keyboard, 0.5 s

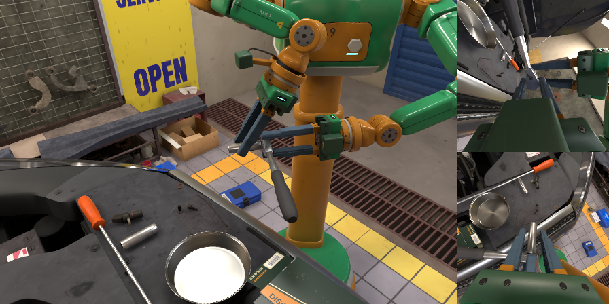R 6 368 557, -50 87 -4, -11 -1 99, 30. L 56 373 560, -100 3 -9, -4 -99 14, 27. Camera 1372, -3 57 82, 100 5 0

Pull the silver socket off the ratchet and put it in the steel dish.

R> a1 f1 s1 x30 L> x10
